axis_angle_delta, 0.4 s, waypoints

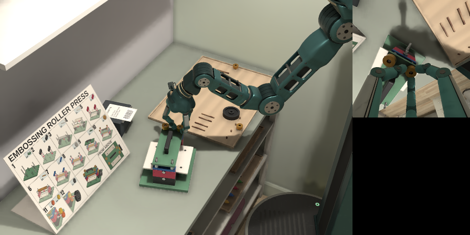R 561 98 135, 0 0 -100, -100 3 0, 21, tips 0 -20 151, 16 9 150, -16 9 150. Base. Camera 451 1415 1303, 7 -76 -65, -99 -10 1

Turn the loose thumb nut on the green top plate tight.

position: 0.0 0.0 -0.1; rotation: 0.00 0.00 -1.00 11.3; gripper: 0.5; thumb: 0.0 0.9 -0.4; index: -1.2 -0.7 -0.5; middle: 1.1 -0.6 -0.5
